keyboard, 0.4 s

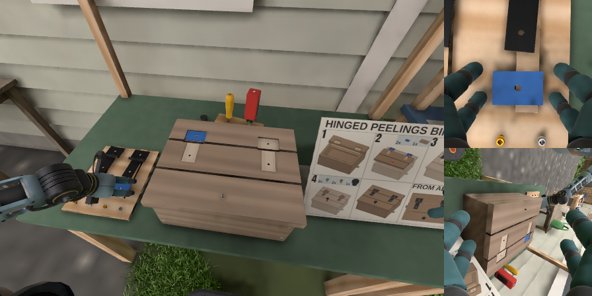R 317 261 102, -82 57 3, -57 -82 -12, 99, tips 19 -58 131, 19 58 131, -19 58 131, -19 -58 131. L -333 556 321, 6 87 48, 99 0 -12, 72, tips 19 44 131, 19 -44 131, -19 -44 131, -19 44 131. Base. Head 8 49. Camera 581, 0 76 65, 100 0 0

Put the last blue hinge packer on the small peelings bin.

L> x14 thumb 0 -8 0 index 0 9 0 middle 0 8 0 ring 0 -8 0
